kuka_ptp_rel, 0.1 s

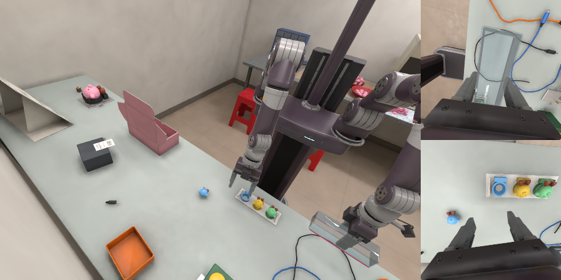R joints -20 46 7 111 -29 5 35, 459 -51 102, 21 4 -98, -23 97 -1, 70. L joints 18 30 22 99 0 28 -107, 429 306 152, 0 0 -100, 100 2 0, 58. Torso joints 770. Base. Camera 941 71 739, -64 -40 -66, -60 79 12

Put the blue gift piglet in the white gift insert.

R: PTP_REL {A1 3.72, A2 -4.58, A3 8.39, A4 -3.56, A5 1.53, A6 -2.67, A7 -6.04}
L: PTP_REL {A1 0.04, A2 -0.04, A3 0.02, A4 0.05, A5 0.03, A6 -0.04, A7 -0.07}
L: GRIP(48.4)
